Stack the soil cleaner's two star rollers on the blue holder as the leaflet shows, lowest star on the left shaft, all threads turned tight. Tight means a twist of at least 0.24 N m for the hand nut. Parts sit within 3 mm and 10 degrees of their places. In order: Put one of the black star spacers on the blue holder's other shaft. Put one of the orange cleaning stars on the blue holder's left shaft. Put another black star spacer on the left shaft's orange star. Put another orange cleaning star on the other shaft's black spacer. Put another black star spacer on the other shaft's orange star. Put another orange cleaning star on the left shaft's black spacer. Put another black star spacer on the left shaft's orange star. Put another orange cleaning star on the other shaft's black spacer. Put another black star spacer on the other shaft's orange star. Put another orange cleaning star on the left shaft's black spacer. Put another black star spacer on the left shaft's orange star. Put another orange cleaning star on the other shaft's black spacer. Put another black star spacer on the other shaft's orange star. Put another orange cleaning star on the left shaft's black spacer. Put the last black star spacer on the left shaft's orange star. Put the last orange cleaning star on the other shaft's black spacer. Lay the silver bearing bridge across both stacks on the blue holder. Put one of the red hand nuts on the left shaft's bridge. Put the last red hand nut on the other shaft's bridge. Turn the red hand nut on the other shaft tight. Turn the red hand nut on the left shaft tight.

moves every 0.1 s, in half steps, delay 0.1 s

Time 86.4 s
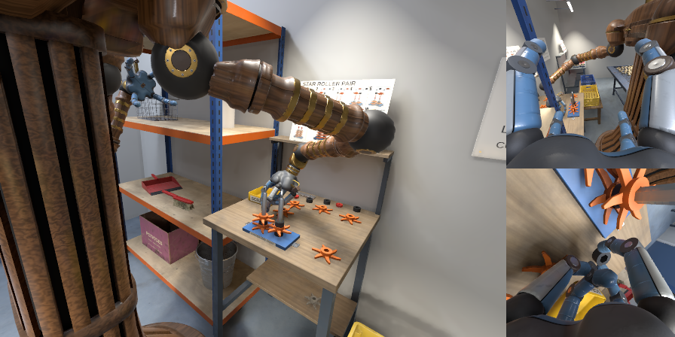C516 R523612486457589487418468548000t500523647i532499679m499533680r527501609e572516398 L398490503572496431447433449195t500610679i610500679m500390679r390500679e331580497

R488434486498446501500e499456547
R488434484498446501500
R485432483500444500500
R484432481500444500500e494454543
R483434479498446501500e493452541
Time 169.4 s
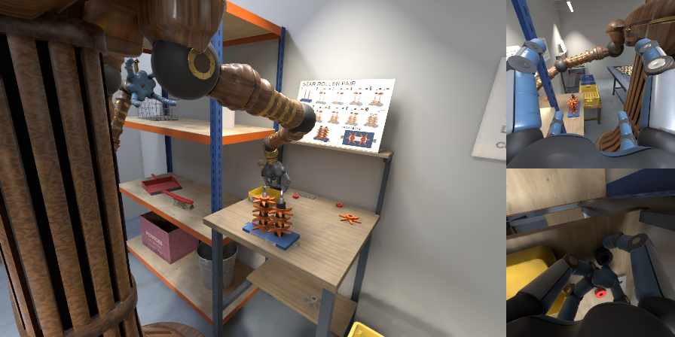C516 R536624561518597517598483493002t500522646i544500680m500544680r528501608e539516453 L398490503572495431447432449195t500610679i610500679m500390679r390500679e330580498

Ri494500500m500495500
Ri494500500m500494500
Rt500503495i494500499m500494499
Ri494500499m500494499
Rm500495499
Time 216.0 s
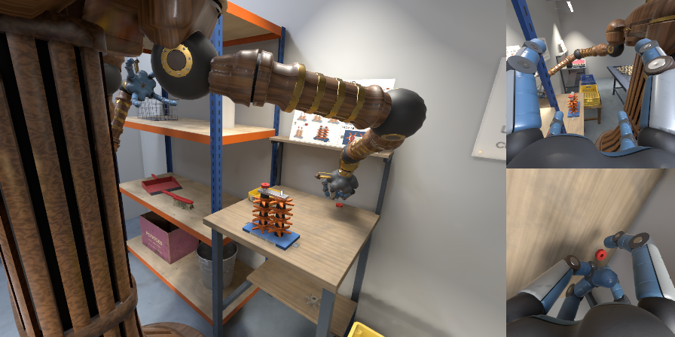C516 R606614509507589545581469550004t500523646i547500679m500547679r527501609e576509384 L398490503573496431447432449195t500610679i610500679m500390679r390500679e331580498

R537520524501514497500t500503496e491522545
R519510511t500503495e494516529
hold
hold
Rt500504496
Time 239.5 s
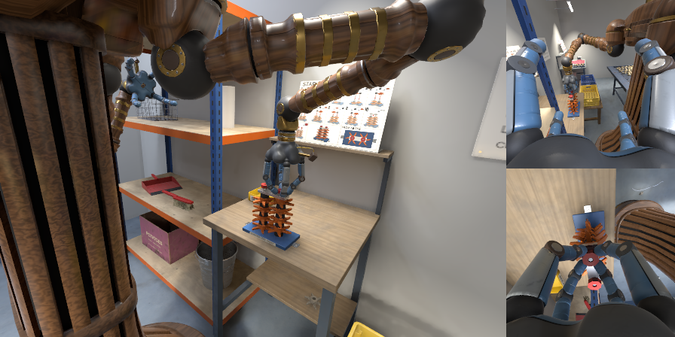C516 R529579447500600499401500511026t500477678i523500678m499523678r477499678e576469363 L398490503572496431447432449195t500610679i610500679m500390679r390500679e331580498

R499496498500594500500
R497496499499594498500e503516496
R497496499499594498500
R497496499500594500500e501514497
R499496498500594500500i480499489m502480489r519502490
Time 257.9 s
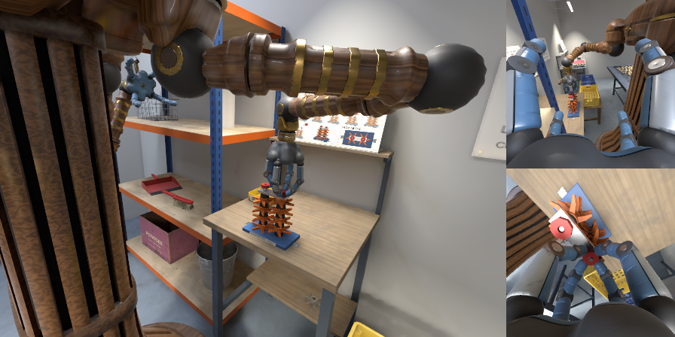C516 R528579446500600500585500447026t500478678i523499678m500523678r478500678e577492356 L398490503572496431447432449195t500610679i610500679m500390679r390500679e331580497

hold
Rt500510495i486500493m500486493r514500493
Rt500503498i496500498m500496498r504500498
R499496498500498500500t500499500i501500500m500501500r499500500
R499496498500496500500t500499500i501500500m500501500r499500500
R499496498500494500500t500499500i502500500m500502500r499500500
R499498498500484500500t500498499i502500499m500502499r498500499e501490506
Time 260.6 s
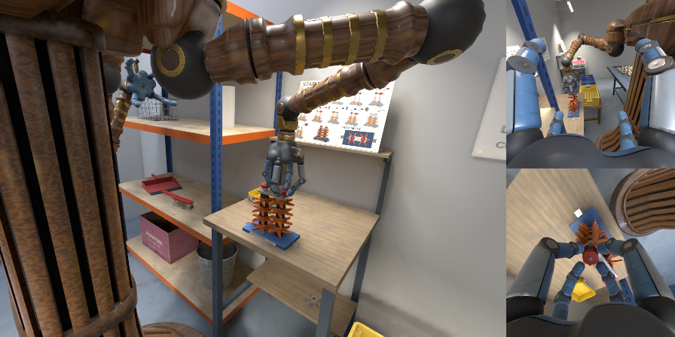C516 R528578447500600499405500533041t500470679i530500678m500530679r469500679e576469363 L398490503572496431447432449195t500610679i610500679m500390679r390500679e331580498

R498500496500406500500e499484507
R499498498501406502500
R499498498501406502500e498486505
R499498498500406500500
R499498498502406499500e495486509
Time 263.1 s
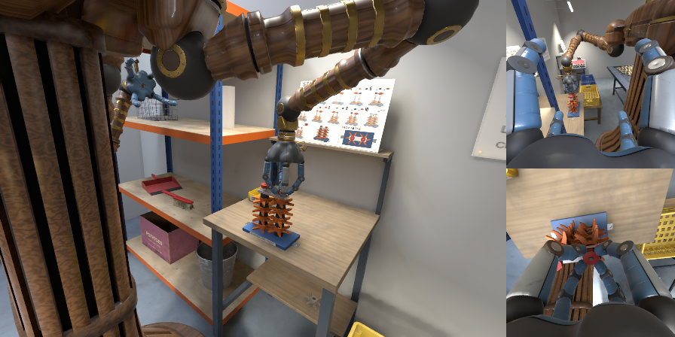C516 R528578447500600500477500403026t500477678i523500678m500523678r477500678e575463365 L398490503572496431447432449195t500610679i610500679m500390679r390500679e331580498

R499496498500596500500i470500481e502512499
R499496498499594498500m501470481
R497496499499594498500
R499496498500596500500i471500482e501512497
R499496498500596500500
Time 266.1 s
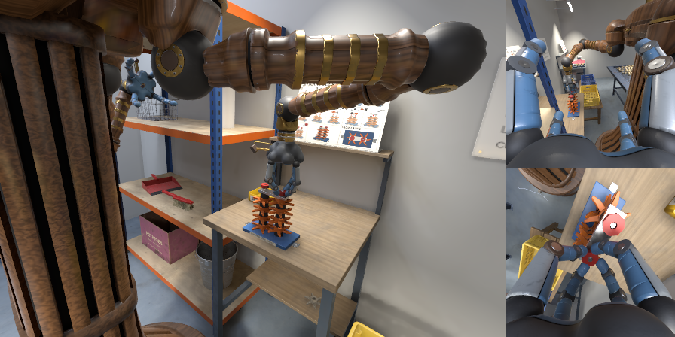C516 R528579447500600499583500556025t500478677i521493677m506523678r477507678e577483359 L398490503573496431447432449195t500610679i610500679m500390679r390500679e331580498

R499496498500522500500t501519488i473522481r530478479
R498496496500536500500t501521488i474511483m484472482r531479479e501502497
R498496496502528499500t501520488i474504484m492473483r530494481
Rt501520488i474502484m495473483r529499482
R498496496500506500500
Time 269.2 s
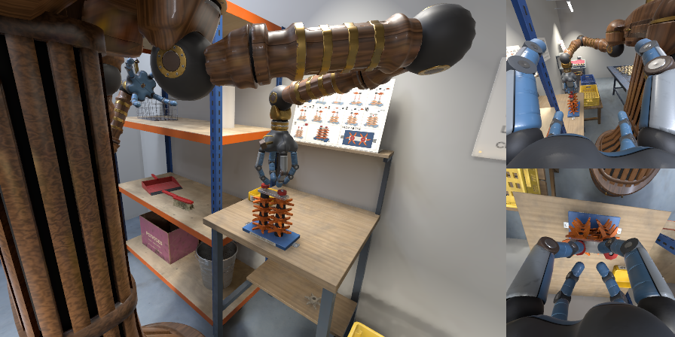C516 R522570452501600500461500592043t500468679i532500679m499531678r468500679e577474368 L398490503573496431447432449195t500610679i610500679m500390679r390500679e331580498

R487498509500402500500e502494521
R487496509500402500500e500494522
R487496509500402500500e501494520
R485496510500402500500e500492522
R487496509500404500500e501496520
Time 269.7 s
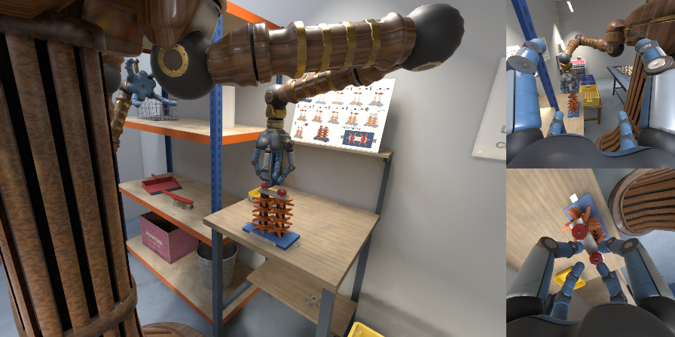C516 R519569454500600500405500531043t500468679i532500679m499531678r468500679e577472372 L398490503573496431447432449195t500610679i610500679m500390679r390500679e331580498

R486496507500404500500e499494521
R486496507500404500500e501496520
R486496507500404500500e498498523
R488496508500414500500e500494518
R491496504502432499500e499498512
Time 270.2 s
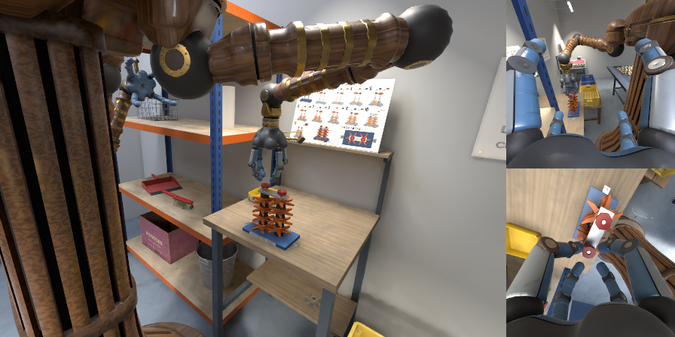C516 R515569457500600500418500442043t500468679i532500679m499531678r468500679e577470378 L398490503572496431447432449195t500610679i610500679m500390679r390500679e331580498

R495498503502454499500e501502506
R497500499501478502500
hold
hold
R499498498
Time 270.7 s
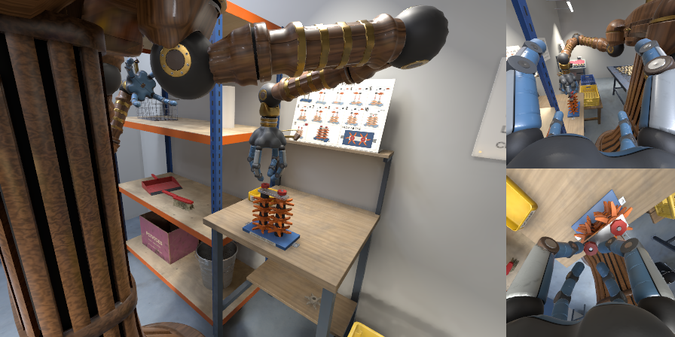C516 R514568458500600500445500416043t500468679i532500679m499531678r468500679e577470380 L398490503572496431447432449195t500610679i610500679m500390679r390500679e331580498

R499500498500488500500
R498508496499454498500e500500509
R498518496499434498500e501504511
R499528498500440500500e501514511
R499534498500460500500
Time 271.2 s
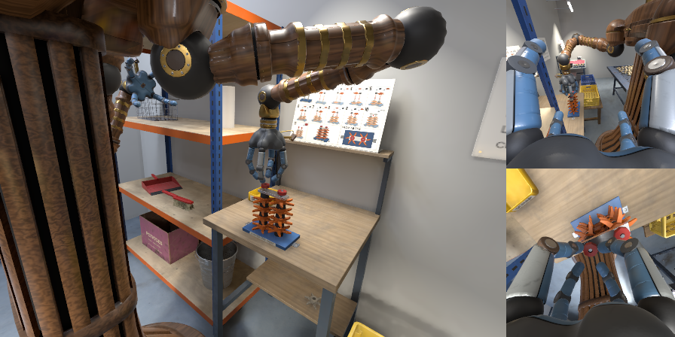C516 R514571458500600499477500403043t500468679i532500679m499531678r468500679e577472382 L398490503573496431447432449195t500610679i610500679m500390679r390500679e331580498

R499534498502482499500
R499528498
R498514496
R500502496500500500500
hold
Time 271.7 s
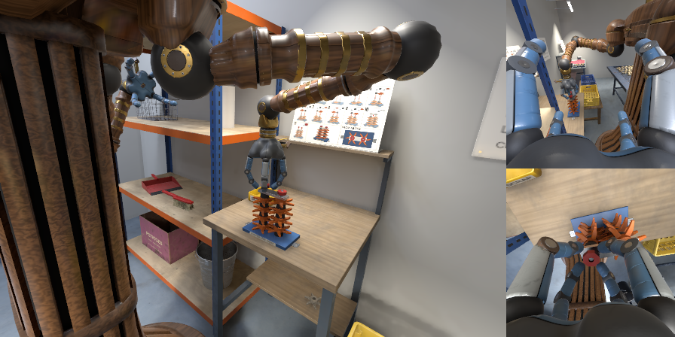C516 R514578459501600500490500401043t500468679i532500679m499531678r468500679e577476383 L398490503573496431447432449195t500610679i610500679m500390679r390500679e331580498

hold
Rt500504500i495500500m501497500r505500500
Rt500510500i489500500m501491500r510500500
R499500498500502500500t500502499i496500498m500497499r504500498
R499500498500504500500t500507497i489500495m500489496r511500495
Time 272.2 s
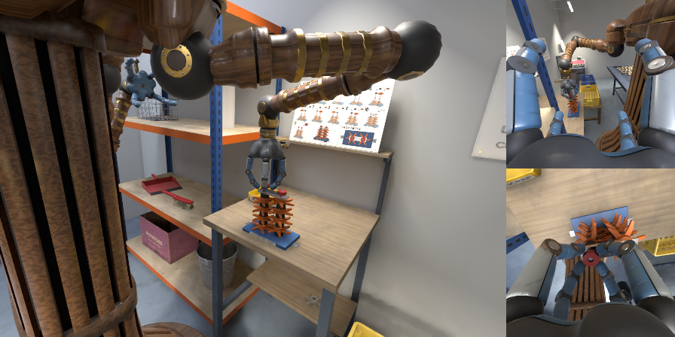C516 R514578458501600500489500401032t500475679i525500679m500526678r475500679e577476383 L398490503572496431447432449195t500610679i610500679m500390679r390500679e331580498

R499498498500506500500t500504500i499500499m500497500r504500500
R499498498500516500500t500502502i502500501m500502502r497500502
R498498496500548500500t500500499i495500498m500497498r503500498
R498500496500578500500t500506495i486500493m499487493r512500493e503512496
R499500498502590499500t500512492i478501488m499480488r519500489
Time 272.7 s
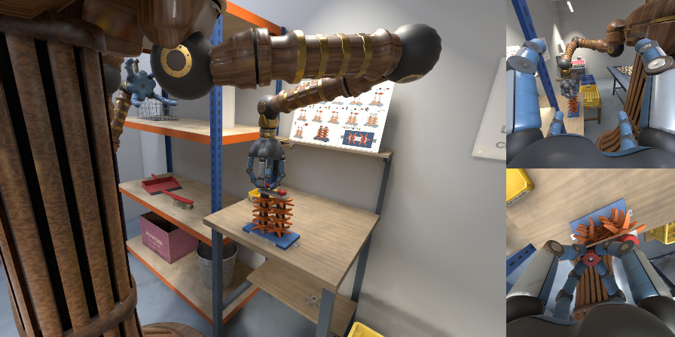C516 R514578458500600499455500411028t500476678i525500678m500523677r477500677e577478382 L398490503572496431447432449195t500610679i610500679m500390679r390500679e331580498

R499498498502592499500i480501489m500482490r517500491
R499498498500592500500r516501491
R499496498500592500500e501518497
R499496498500594500500
R498496496500594500500
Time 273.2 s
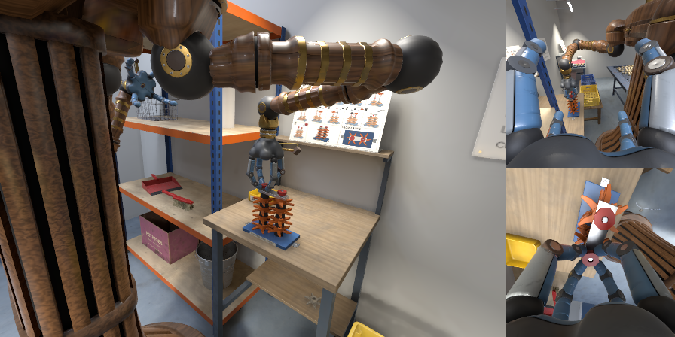C516 R514579459500600500402500479026t500476677i523500677m500522677r478499677e578484380 L398490503573496431447432449195t500610679i610500679m500390679r390500679e330580498

R498496496500592500500e502516495
R498496496500592500500
R498496496500592500500
R498496496500594500500
R498496496500594500500e499520498
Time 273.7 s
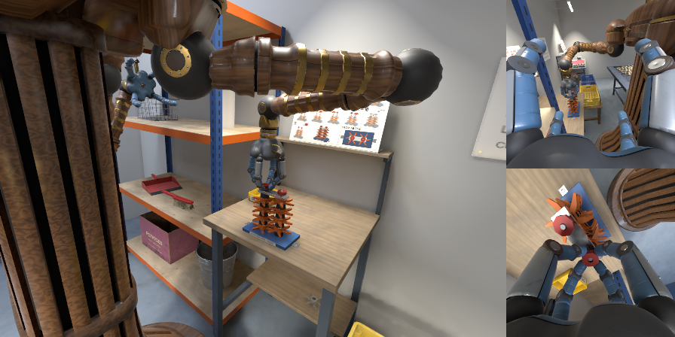C516 R514579459500600500422500563026t500477677i523500677m499522677r477499677e578490378 L398490503573496431447432449195t500610679i610500679m500390679r390500679e331580498

R498496496500592500500
R498496496500592500500
R498496496500592500500e497524499
R496496497500592500500
R496496497500594500500m502483491r516501492
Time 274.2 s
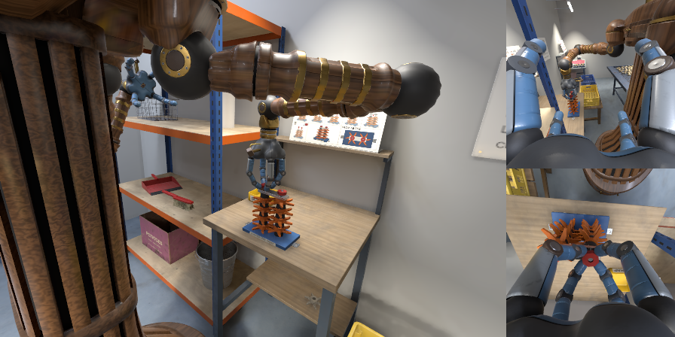C516 R514579459500600500500500600026t500477677i523500677m499523677r477499677e578497377 L398490503572496431447432449195t500610679i610500679m500390679r390500679e331580498

R496496497500594500500e498526496
R496496497500592500500
R496496497500592500500e498524496
R496496497500592500500
R496496497502592499500
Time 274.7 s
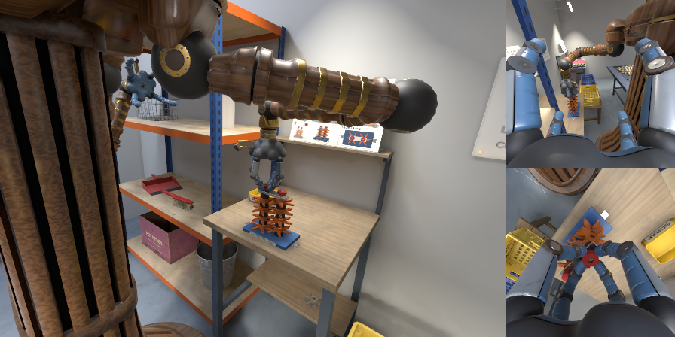C516 R514579458500600500578500562026t500477677i523500677m499523677r477500677e577504376 L398490503573496431447432449195t500610679i610500679m500390679r390500679e331580498

R496496497502594499500e496530495
R496496497500596500500
R497496499501598502500m502482490r515501493
R497496499501598502500e493534495
R497496499500570500500
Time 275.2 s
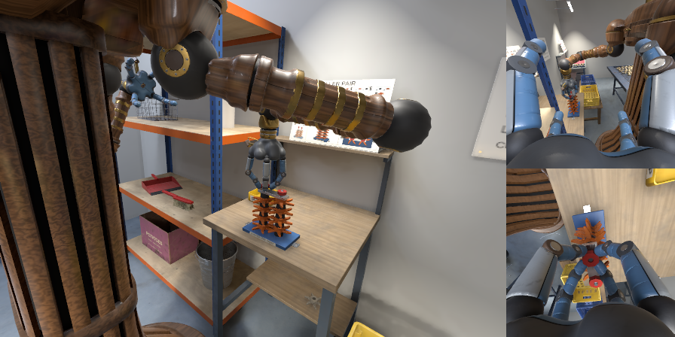C516 R514579458500600500597500475026t500477677i523500677m500523677r477500677e575514374 L398490503572496431447432449195t500610679i610500679m500390679r390500679e331580498

R497496499500530500500
hold
R497496499502500499500
hold
Ri482500490m502483490r514501493
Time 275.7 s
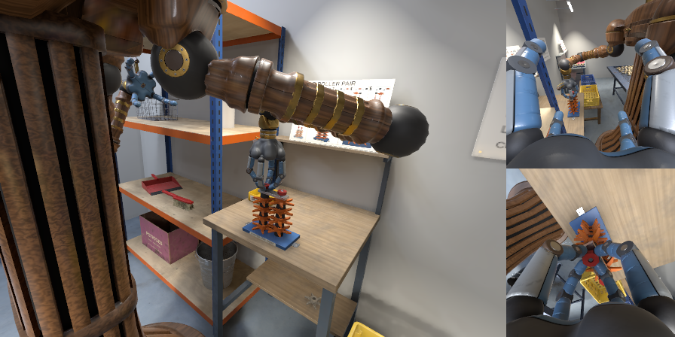C516 R514579458501600500592499462026t500477677i523500677m500523677r477500677e575515374 L398490503572496431447432449195t500610679i610500679m500390679r390500679e331580498

Rt500505498i491500496m501491496r507500497
Rt500499500i500500501m500500501r500500501
R497496499500498500500i501500500m500501500r499500500
R499496498500496500500t500498499i501500499m500501499r499500499
R499498498500494500500t500498500i501500499m500501499r498500499
R499498498500490500500t500498500i502500499m500502499
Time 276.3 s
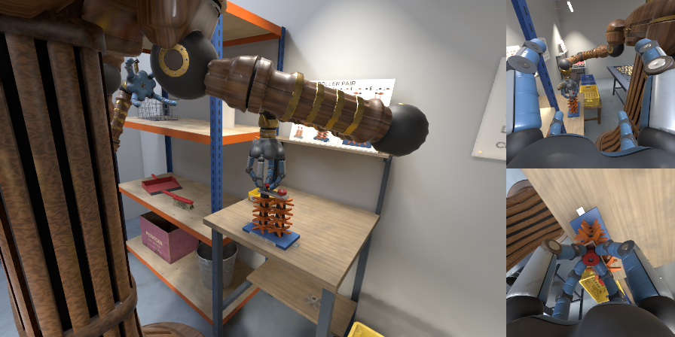C516 R514578458501600500593499464031t500474677i526500678m500526677r475500678e575515375 L398490503573496431447432449195t500610679i610500679m500390679r390500679e331580498

R499500498500466500500r498500500
R499500498500432500500r499500500e507476501
R499498498500412500500t500498501i502500501m500502501r497500501
R499498498500406500500t500497501i503500501m500503501r496500501e507466505
R500500496500406500500t500497501m500502501
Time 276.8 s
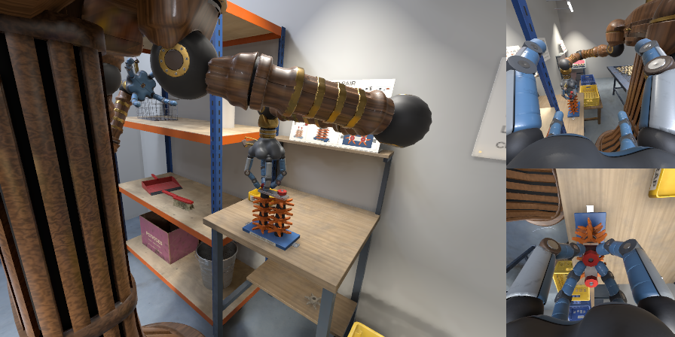C516 R514578459501600500596499526037t500472678i528500678m500528678r472500678e576508376 L398490503573496431447432449195t500610679i610500679m500390679r390500679e331580498

R500498496500406500500t500498501m500502501e505468502
R499498498501406502500i501500501
R499498498500406500500e504470505
R501500497500406500500
R499498498500406500500e502470508
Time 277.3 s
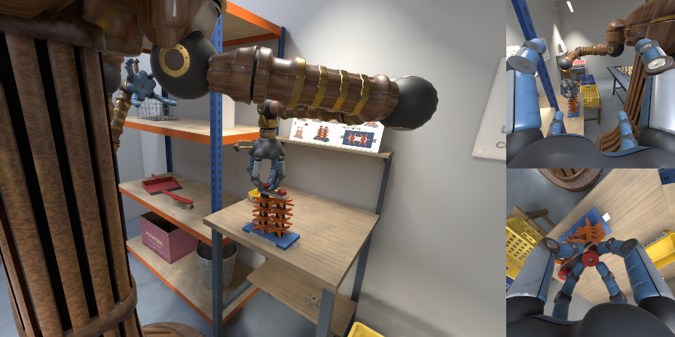C516 R514578458501600500547499588040t500470679i531500679m500530678r470500679e577502376 L398490503572496431447432449195t500610679i610500679m500390679r390500679e331580498

R499498498500406500500
R499498498500406500500e502470508
R501500497500406500500
R501498497500406500500
R498498496500406500500e501472506
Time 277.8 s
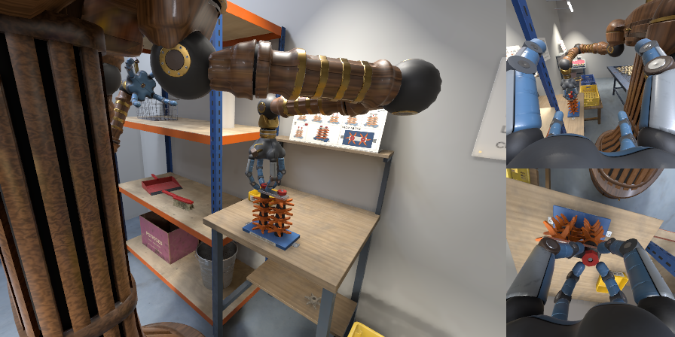C516 R514578458500600500451500587041t500470679i530500679m500530678r470500679e578493378 L398490503573496431447432449195t500610679i610500679m500390679r390500679e331580498

R498498496500406500500
R499498498500406500500
R499500498500406500500e498478510
R499500498500406500500
R499498498500406500500
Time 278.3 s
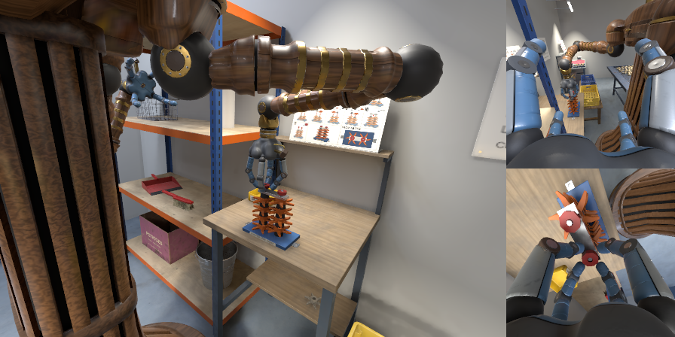C516 R514578458500600500401500514041t500470679i530500679m500530678r470500679e578486380 L398490503573496431447432449195t500610679i610500679m500390679r390500679e330581498

R501498497500406500500e499474507
R501498497500406500500
R499498498500406500500
R499500498500406500500e499480507
R499498498502406499500
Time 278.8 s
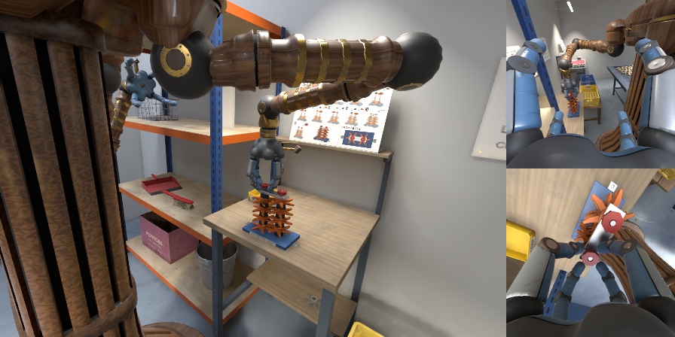C516 R514578458500600499422500438041t500470679i530500679m500530678r470500679e578481381 L398490503572495431447433449195t500610679i610500679m500390679r390500679e331580497

R499498498502406499500
R500498496500406500500e499480503
R500500496500406500500
R499500498500406500500
R499498498500408500500e498482505
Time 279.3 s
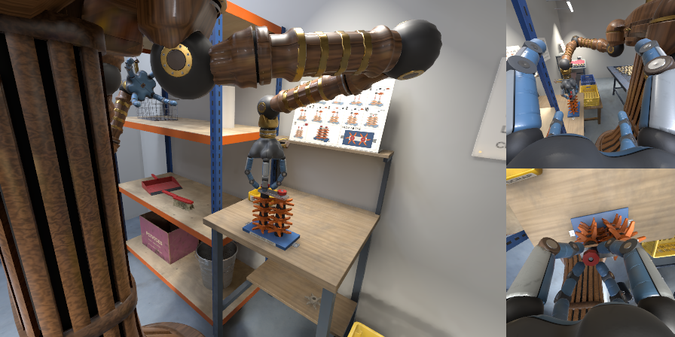C516 R514578458501600500511500401041t500470679i530500679m500530678r470500679e577475383 L398490503572496431447433449195t500610679i610500679m500390679r390500679e331580498

R499498498500436500500
R498498496500474500500
hold
R501500497
hold
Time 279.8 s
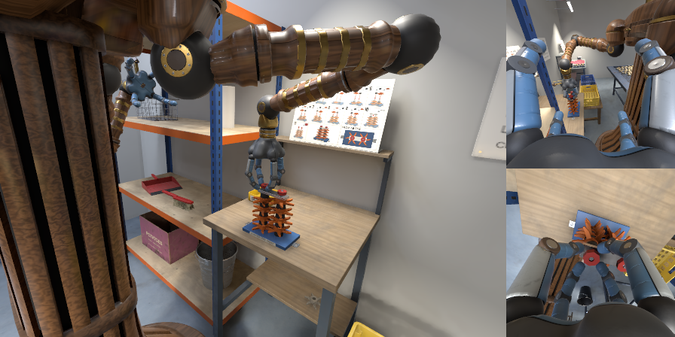C516 R514578458501600500539500408041t500470679i530500679m500530678r470500679e577473384 L398490503572496431447432449195t500610679i610500679m500390679r390500679e331580498

hold
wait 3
Rt500504500i496500500m500497500r503500500
Rt500505500i495500500m500496500r505500500
R500500496500502500500t500505500i494500500m500496500
R500500496500504500500t500505500i494500500m500496500r505500500
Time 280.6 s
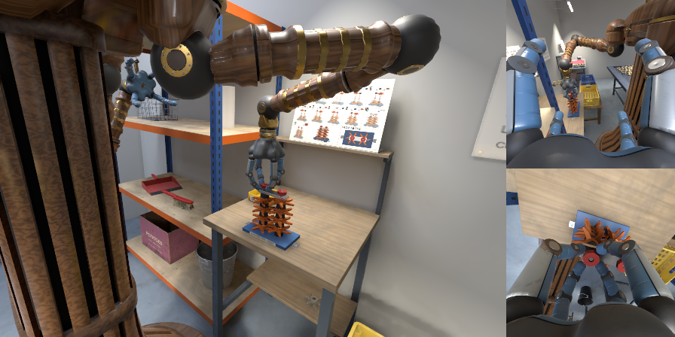C516 R514578458501600500538500408033t500474679i526500679m500527678r474500679e577473383 L398490503572496431447432449195t500610679i610500679m500390679r390500679e331580498

R499500498500506500500t500504500i498500499m500496500r505500500
R499498498500516500500t500499500i500500499m500496500
R498500496500548500500t500503498i492500497m500496498r504500498
R501500497500578500500t500509495i484500493m500488493r511500493e504514494
R501500497500592500500t500513493i480500490m500484491r516500491
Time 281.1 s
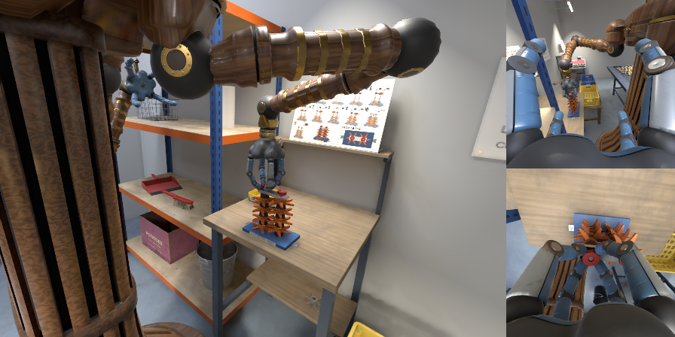C516 R514578458500600500503500400028t500476679i524500679m500523678r477500678e577475383 L398490503573496431447432449195t500610679i610500679m500390679r390500679e331580498

R499498498500594500500t500514493i479500489m500483491r518500490e503516496
R498498496502594499500t500515493i478500488m501481490r520500489
R498498496502594499500
R498496496500594500500t500514492e504516494
R498498496500594500500t500515492
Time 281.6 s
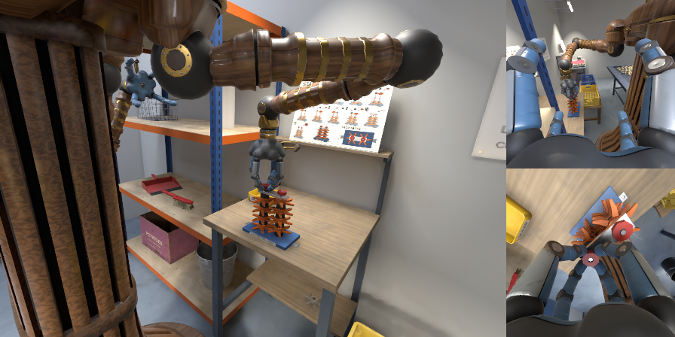C516 R514579458501600500429501429026t500477679i523500679m499523678r477500678e578479381 L398490503572496431447432449195t500610679i610500679m500390679r390500679e331580498

R498498496500594500500
R498496496500594500500e501520497
R498498496500594500500
R498498496500594500500e502522495
R498496496501596502500
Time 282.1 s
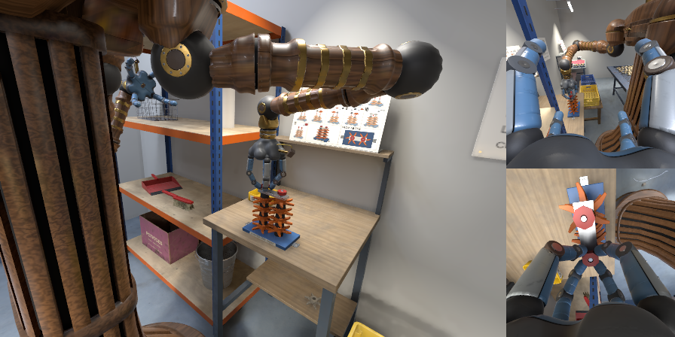C516 R514579458501600500402501521026t500477678i523501679m499523678r477500678e578486380 L398490503572496431447432449195t500610679i610500679m500390679r390500679e331580497

R498496496500596500500e502520495
R498496496500594500500
R498496496500594500500
R498496496500594500500t500514492i479498488m502481489
R498496496500594500500e497524499
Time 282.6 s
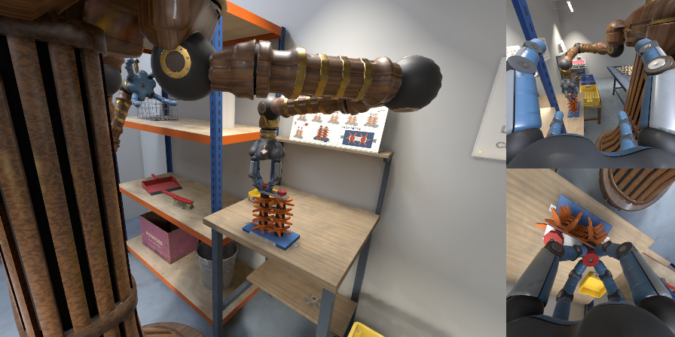C516 R514579458500600500449500586026t500478678i523501679m499523678r477500678e578492378 L398490503573496431447432449195t500610679i610500679m500390679r390500679e330580498

R496496497500594500500
R498496496500594500500e497522499
R498496496502594499500
R498496496502594499500
R498496496500594500500e496528497
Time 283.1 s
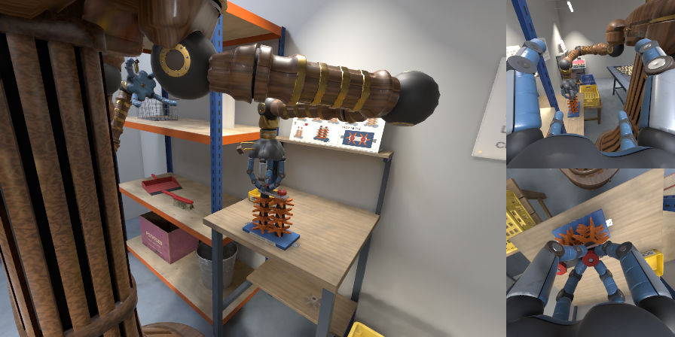C516 R514579458501600500536500593026t500478678i523501679m499523678r477500678e577499377 L398490503572496431447432449195t500610679i610500679m500390679r390500679e331580498

R499496498500594500500
R499496498500594500500e496526500
R498496496500594500500
R499496498500594500500
R499496498500594500500e495530498
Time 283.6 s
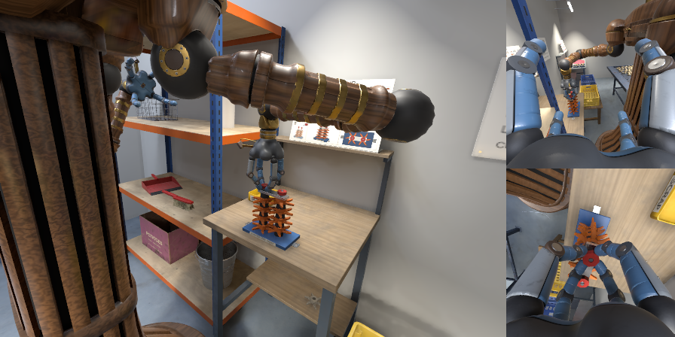C516 R514579458500600500598500520026t500478678i523500679m500523678r478500678e576510375 L398490503572496431447432449195t500610679i610500679m500390679r390500679e331580497

R498496496502594499500
R498496496502586499500
R499496498500550500500
hold
R499496498500502500500t500512494i482498491m502484491r516499491
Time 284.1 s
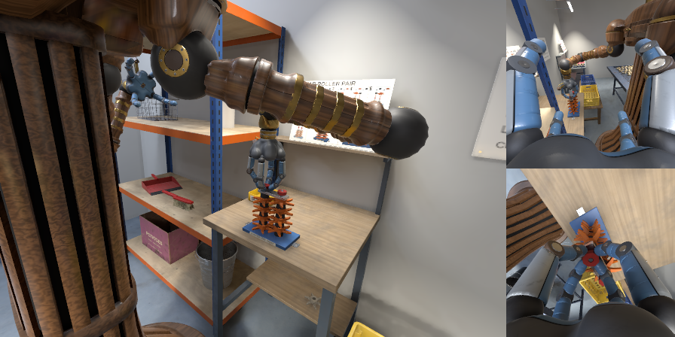C516 R514579458500600500593500462026t500477678i523500679m500523678r478500678e574516374 L398490503573496431447432449195t500610679i610500679m500390679r390500679e331580498

Rt500510495i485498493m502487493r513499493e502490504
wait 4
R499494498
hold
R499494498t500511494i483498491m501486492r515499492
Rt500512493i481498490m501484491r517499491
Rt500514493i479498489m501481490r519499490
hold
Rt500507496i490499495m501491495r509499495
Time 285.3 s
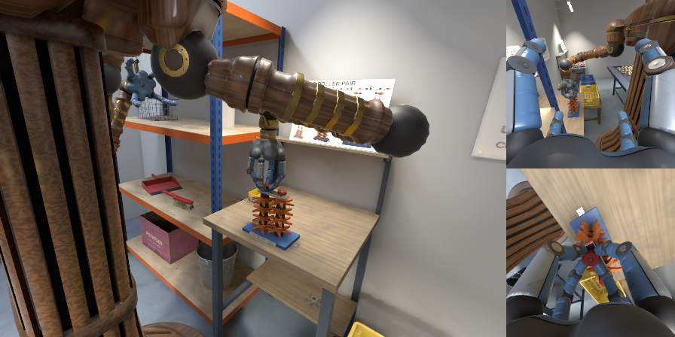C516 R514579458500600500592500462026t500477679i523500679m500523678r477500678e575515374 L398490503572496431447432449195t500610679i610500679m500390679r390500679e331580498

Rt500499500i501500500m500501500r499500500
R499494498500498500500t500499500i501500500m500501500
Rt500499500i502500500m500501500r499500500
R499496498500496500500t500498499m500502499r499500499
R499498498500490500500t500497499i503500499m500503499r497500499
R499500498500466500500t500495500i505500500m500505500r495500500
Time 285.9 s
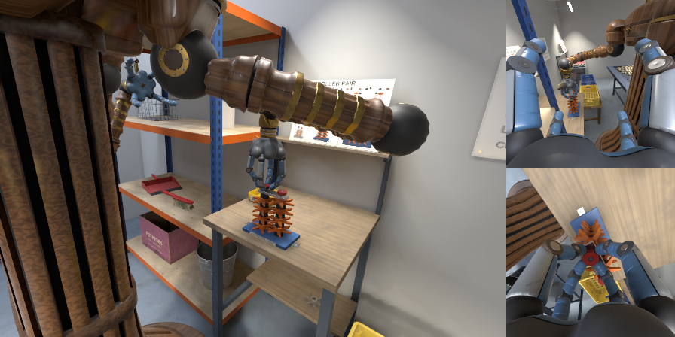C516 R514578458500600500594500466033t500474678i526500679m500526678r474500678e575515374 L398490503573496431447433449195t500610679i610500679m500390679r390500679e331580498

R498500496500432500500
R498498496500412500500i503500500r497500501e506466508
R499498498500406500500m500501501
R499500498500406500500e507464505
R499500498500406500500r499500500
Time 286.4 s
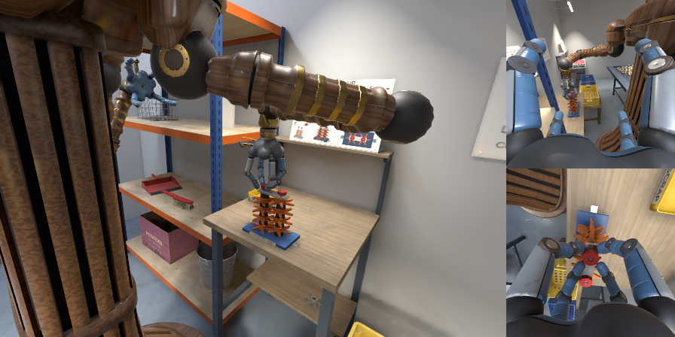C516 R514578458500600500590500543041t500470679i531500679m500531679r470500679e577506376 L398490503572496431447432449195t500610679i610500679m500390679r390500679e331580498

R501498497500406500500
R501498497500406500500e504470505
R500498496500406500500
R499498498500406500500
R499498498500406500500e503472505
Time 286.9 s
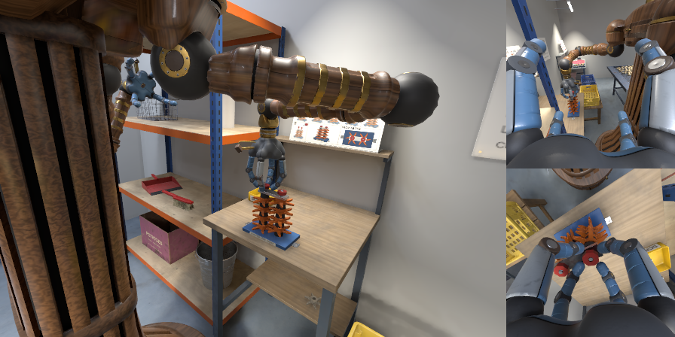C516 R514578458501600500530500595041t500470679i531500679m500531679r469500679e577500377 L398490503573496431447432449195t500610679i610500679m500390679r390500679e330580498

R499500498500406500500
R498500496500406500500e500472509
R499498498500406500500
R499498498500406500500
R499498498500406500500e501474506
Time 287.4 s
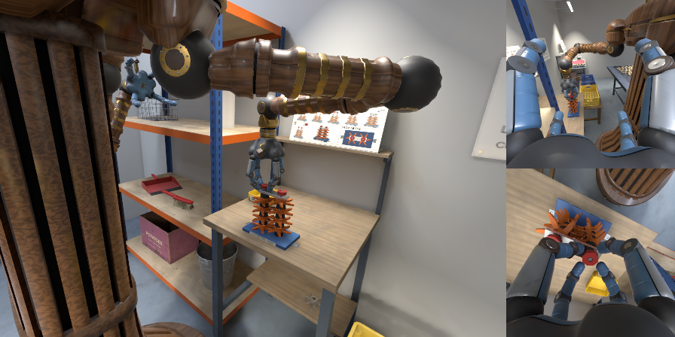C516 R514578458500600500436500577041t500470679i531500679m500531679r469500679e578491378 L398490503572496431447433449195t500610679i610500679m500390679r390500679e331580498

R501498497500406500500
R499498498500406500500
R500500496500406500500e500476504
R500498496500406500500
R499498498500406500500
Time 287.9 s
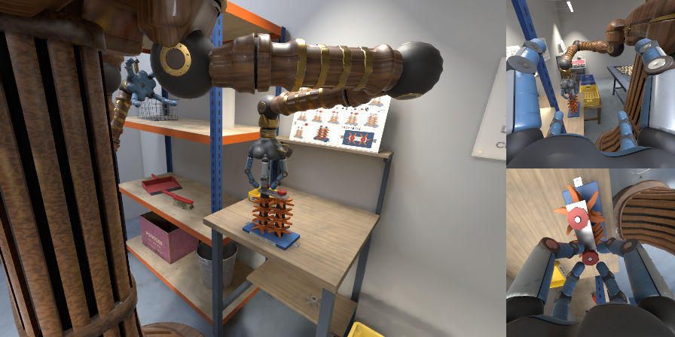C516 R514578458500600500400500496041t500470679i531500679m500531679r469500679e578484380 L398490503572496431447432449195t500610679i610500679m500390679r390500679e331580497

R499500498500406500500
R499500498500406500500e499476507
R499498498500406500500
R499498498500406500500
R499498498500406500500e497482508
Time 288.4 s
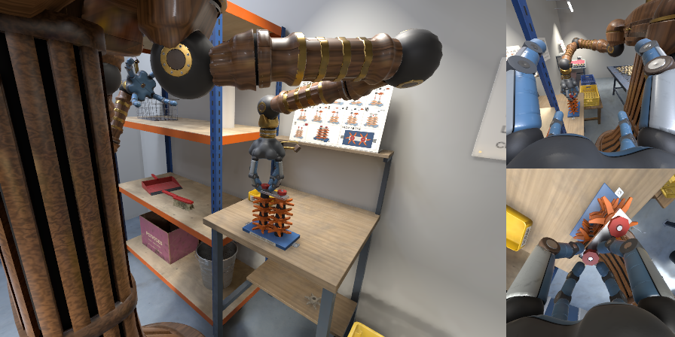C516 R514578458500600500442500419041t500470679i531500679m500531679r469500679e577479382 L398490503572496431447432449195t500610679i610500679m500390679r390500679e331580497

R501498497500406500500
R500498496500406500500e499480503
R498500496501406502500
R499500498500408500500
R501498497500436500500e499486503
